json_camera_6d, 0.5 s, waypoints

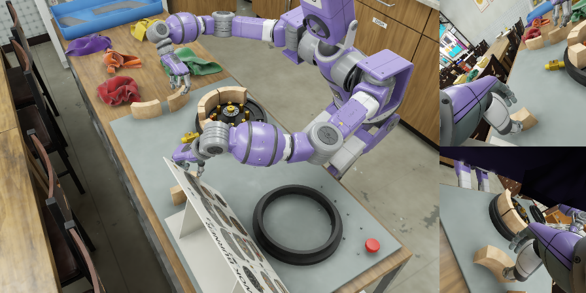R -160 -225 1419, -12 82 57, 80 42 -44, 40, tips 15 19 124, 23 74 125, 6 74 125, -10 41 66. L -89 72 1119, 4 69 73, 90 29 -33, 40, tips 15 -19 125, 24 -74 125, 7 -75 125, -10 -40 66. Base. Camera 967, -4 -69 -73
{"right": {"position": [-0.160, -0.225, 1.419], "rotation": [0.595, -0.399, 0.698, 0.795, 0.417, -0.440], "gripper": 0.040, "thumb": [0.015, 0.019, 0.124], "index": [0.023, 0.074, 0.125], "middle": [0.006, 0.074, 0.125], "ring": [-0.010, 0.041, 0.066]}, "left": {"position": [-0.089, 0.072, 1.119], "rotation": [0.437, -0.666, 0.604, 0.898, 0.290, -0.330], "gripper": 0.040, "thumb": [0.015, -0.019, 0.125], "index": [0.024, -0.074, 0.125], "middle": [0.007, -0.075, 0.125], "ring": [-0.010, -0.040, 0.066]}, "base": [0.000, 0.000, 0.000]}

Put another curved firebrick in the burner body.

{"right": {"position": [-0.158, -0.204, 1.444], "rotation": [0.614, -0.397, 0.683, 0.782, 0.428, -0.454], "gripper": 0.006, "thumb": [0.015, 0.034, 0.124], "index": [0.023, 0.060, 0.125], "middle": [0.006, 0.060, 0.125], "ring": [-0.010, 0.041, 0.066]}, "left": {"position": [-0.089, 0.072, 1.119], "rotation": [0.434, -0.665, 0.608, 0.900, 0.291, -0.324], "gripper": 0.040, "thumb": [0.015, -0.019, 0.125], "index": [0.024, -0.074, 0.126], "middle": [0.007, -0.075, 0.125], "ring": [-0.010, -0.041, 0.065]}, "base": [0.000, 0.000, 0.000]}
